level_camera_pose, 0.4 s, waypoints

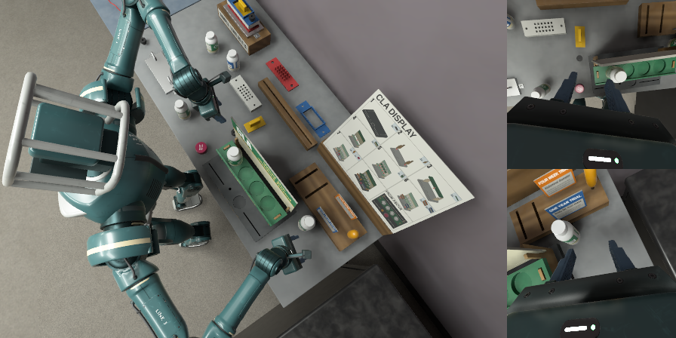R 147 1037 21, 53 82 20, 36 0 -93, 62. L -117 868 447, 28 96 7, 27 -1 -96, 52. Base. Camera 2005, -1 96 28, 100 1 0
R537759255553582520536500407062 L471717362528596507527499404052 B500500500

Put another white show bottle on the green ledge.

R539758258546589500501499400062 L487716387556581517530499405052
